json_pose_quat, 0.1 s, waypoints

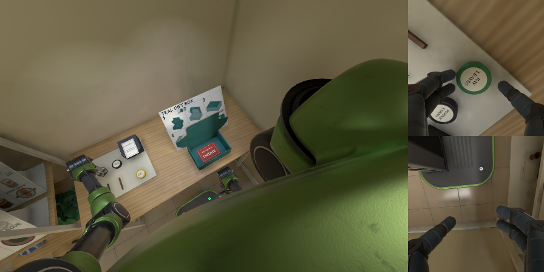R 111 -230 704, 0 0 -100, 100 0 0, 60, tips 0 -39 145, 12 38 146, -12 38 146. L 609 404 864, 0 0 -100, 82 58 0, 63, tips 0 42 145, 12 -39 147, -12 -39 147. Base. Camera 87 -32 1750, 40 -24 -89, -52 -86 0
{"right": {"position": [0.111, -0.230, 0.704], "rotation": [0.001, 0.707, 0.707, -0.001], "gripper": 0.060, "thumb": [0.000, -0.039, 0.145], "index": [0.012, 0.038, 0.146], "middle": [-0.012, 0.038, 0.146]}, "left": {"position": [0.609, 0.404, 0.864], "rotation": [0.000, -0.460, -0.888, 0.002], "gripper": 0.063, "thumb": [0.000, 0.042, 0.145], "index": [0.012, -0.039, 0.147], "middle": [-0.012, -0.039, 0.147]}, "base": [0.000, 0.000, 0.000]}

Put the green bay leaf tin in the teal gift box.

{"right": {"position": [0.110, -0.231, 0.703]}, "left": {"position": [0.610, 0.403, 0.849], "rotation": [0.000, -0.463, -0.886, -0.001], "gripper": 0.037, "thumb": [0.000, 0.033, 0.145], "index": [0.012, -0.031, 0.146], "middle": [-0.012, -0.031, 0.146]}}
